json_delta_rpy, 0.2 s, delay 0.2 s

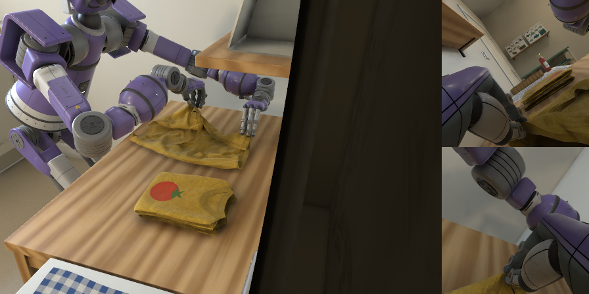R 406 139 96, 1 35 -94, 23 91 34, 0, tips 15 39 125, 22 49 125, 5 48 126, -12 47 122. L 621 76 61, 5 -66 -75, -6 75 -66, 0, tips 15 -38 125, 22 -51 126, 2 -49 126, -13 -47 121. Base. Camera 940 -932 592, -32 81 -49, 92 39 3

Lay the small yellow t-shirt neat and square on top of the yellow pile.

{"left": {"position": {"x": 0.6, "y": 4.6, "z": -3.7}, "rotation": {"roll": 0.6, "pitch": 0.1, "yaw": 0.4}}}
